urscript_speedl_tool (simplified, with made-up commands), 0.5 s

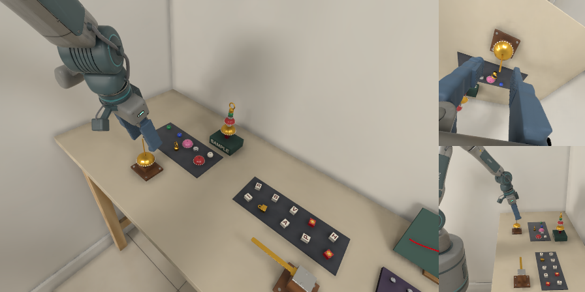R -172 389 458, 9 95 29, -84 -9 54, 52. Camera 503, 7 66 74, 99 -10 0

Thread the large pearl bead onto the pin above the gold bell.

speedl(in_tool([-0.127, -0.106, 0.016, 0.03, 0.04, 0.33]), a=5)
rq_move(148)
